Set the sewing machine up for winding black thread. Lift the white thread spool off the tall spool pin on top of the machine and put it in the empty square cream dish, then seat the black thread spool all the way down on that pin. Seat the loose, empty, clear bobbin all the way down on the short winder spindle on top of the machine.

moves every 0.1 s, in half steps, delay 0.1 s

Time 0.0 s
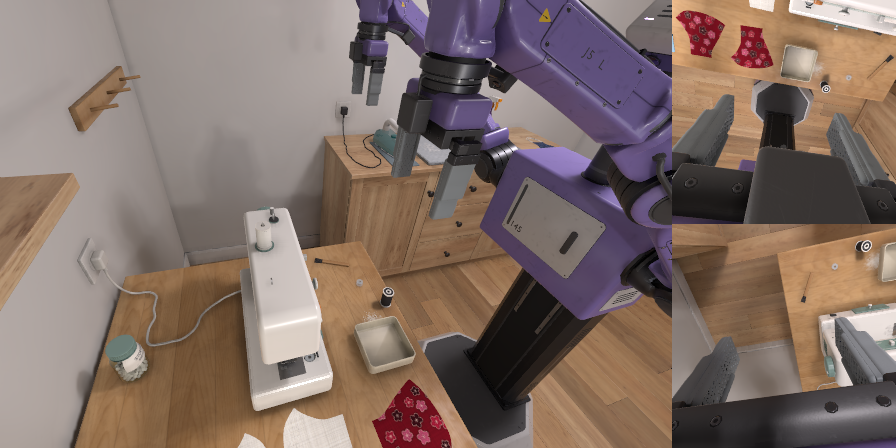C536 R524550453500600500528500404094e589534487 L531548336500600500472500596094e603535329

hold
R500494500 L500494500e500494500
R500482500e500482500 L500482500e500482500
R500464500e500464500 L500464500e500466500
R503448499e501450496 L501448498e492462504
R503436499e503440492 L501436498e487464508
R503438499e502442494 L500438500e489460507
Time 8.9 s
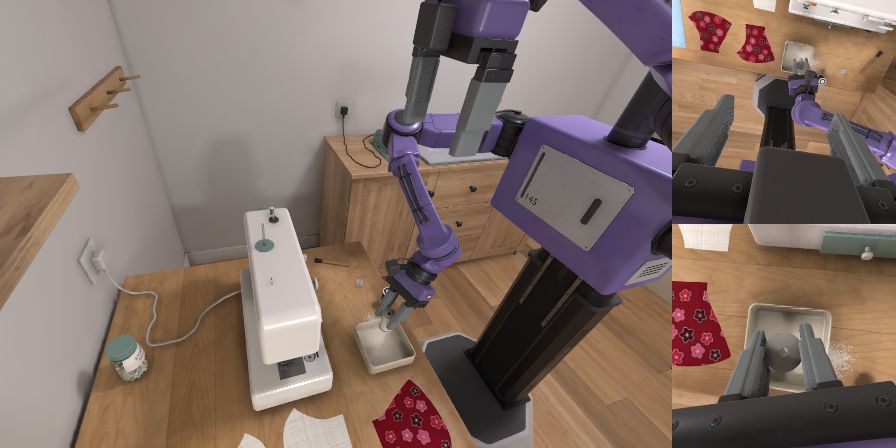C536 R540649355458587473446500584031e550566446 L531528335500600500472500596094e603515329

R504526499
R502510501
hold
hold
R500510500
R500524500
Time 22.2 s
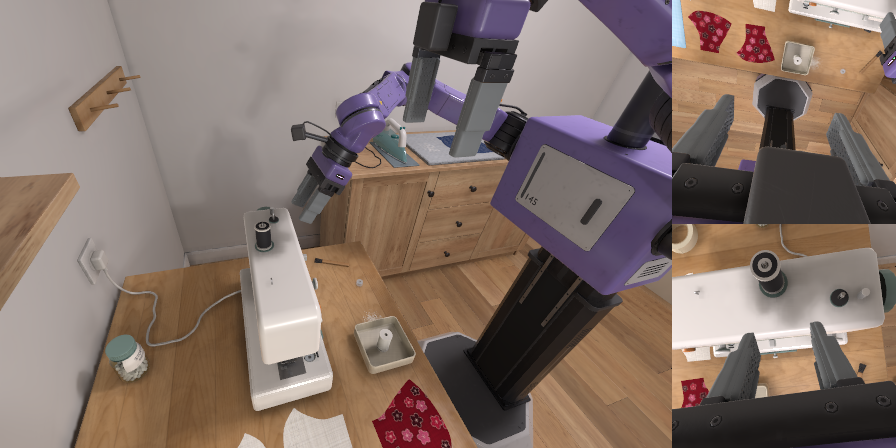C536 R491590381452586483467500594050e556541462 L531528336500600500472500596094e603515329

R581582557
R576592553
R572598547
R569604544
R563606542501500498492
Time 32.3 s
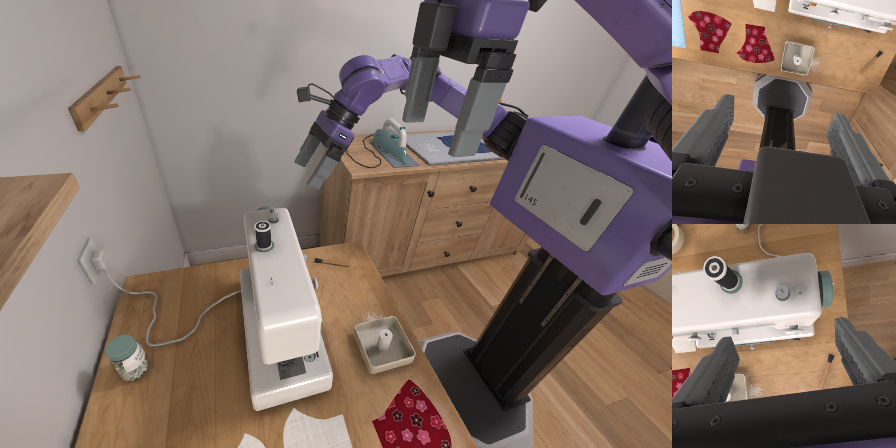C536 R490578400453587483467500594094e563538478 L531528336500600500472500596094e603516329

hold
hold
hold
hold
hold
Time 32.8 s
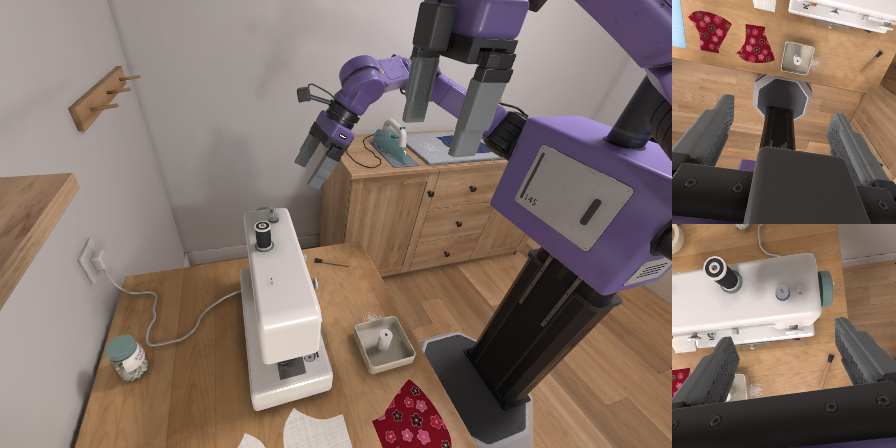C536 R490578400453587484467500594094e563538478 L531528336500600500472500596094e603516329

done
